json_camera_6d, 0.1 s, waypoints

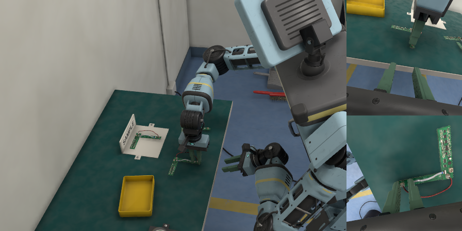R 92 174 1703, 12 76 64, -94 -11 31, 16. L 209 194 1647, -78 24 57, 31 -65 70, 34. Base. Camera 1289, -8 -75 -66
{"right": {"position": [0.092, 0.174, 1.703], "rotation": [-0.306, 0.638, -0.707, -0.944, -0.109, 0.310], "gripper": 0.016}, "left": {"position": [0.209, 0.194, 1.647], "rotation": [-0.541, -0.722, -0.432, 0.306, -0.647, 0.698], "gripper": 0.034}, "base": [0.000, 0.000, 0.000]}

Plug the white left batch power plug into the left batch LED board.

{"right": {"position": [0.093, 0.173, 1.702], "rotation": [-0.306, 0.637, -0.707, -0.944, -0.108, 0.310], "gripper": 0.016}, "left": {"position": [0.208, 0.194, 1.648], "rotation": [-0.542, -0.720, -0.433, 0.301, -0.648, 0.699], "gripper": 0.034}, "base": [0.000, 0.000, 0.000]}
